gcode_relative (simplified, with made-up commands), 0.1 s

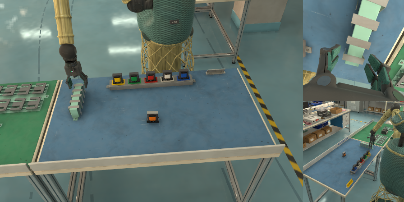R 494 -638 71, 0 0 -100, -10 -100 0, 79. Base. Camera 1687 -350 1027, -71 8 -70, 15 99 -4

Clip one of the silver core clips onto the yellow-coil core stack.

G91 G1 X-0.3 Y0.0 Z-2.3
